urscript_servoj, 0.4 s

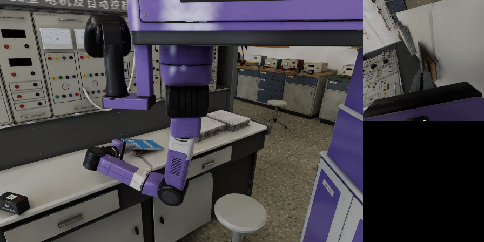R joints 76 10 -69 107 -69 -104 -8, 635 -341 61, -23 -94 -26, 22 21 -95, 5. Torso joints 398. Camera 222 626 582, 15 -93 -35, -99 -16 0
servoj([1.3208, 0.1730, -1.2017, 1.8631, -1.2027, -1.8189, -0.1377])
rq_move(242)
set_torso([0.398])

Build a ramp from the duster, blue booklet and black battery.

servoj([1.3132, 0.1787, -1.1987, 1.8656, -1.1960, -1.8294, -0.1432])
rq_move(68)
